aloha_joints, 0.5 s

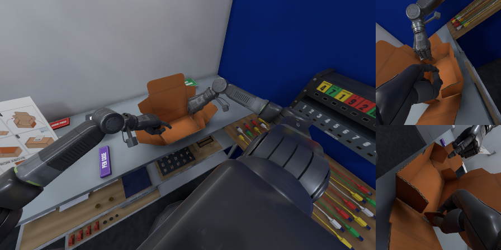R joints -2 67 4 98 101 -63 -84, 417 -420 894, 37 -5 -93, 26 96 5, 0, tips 14 43 123, 16 54 126, 6 45 63, -10 43 56, -22 42 51. L joints 73 7 -83 87 84 -49 -19, 397 -182 935, 2 -16 -99, 4 99 -16, 0, tips 33 -78 95, 29 -110 122, 6 -40 64, -10 -38 59, -22 -38 55. Torso joints 316. Base. Head -42 49. Camera 59 -54 1403, 47 -44 -77, -67 -74 2
[1.283, 0.125, -1.440, 1.512, 1.468, -0.856, -0.331, 0.00, 0.033, -0.078, 0.095, 0.029, -0.110, 0.122, 0.006, -0.040, 0.064, -0.010, -0.038, 0.059, -0.022, -0.038, 0.055, -0.040, 1.162, 0.074, 1.707, 1.760, -1.093, -1.464, 0.00, 0.014, 0.043, 0.123, 0.016, 0.054, 0.126, 0.006, 0.045, 0.063, -0.010, 0.043, 0.056, -0.022, 0.042, 0.051, 0.316, 0.000, 0.000, 0.000, -0.734, 0.856]

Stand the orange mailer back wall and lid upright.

[1.245, 0.113, -1.440, 1.459, 1.508, -0.857, -0.445, 0.00, 0.033, -0.078, 0.094, 0.029, -0.110, 0.122, 0.006, -0.040, 0.064, -0.009, -0.037, 0.059, -0.022, -0.038, 0.055, -0.061, 1.153, 0.074, 1.704, 1.754, -1.088, -1.474, 0.00, 0.021, 0.075, 0.105, 0.025, 0.015, 0.101, 0.006, 0.045, 0.063, -0.010, 0.044, 0.056, -0.022, 0.042, 0.051, 0.315, 0.000, 0.000, 0.000, -0.734, 0.856]
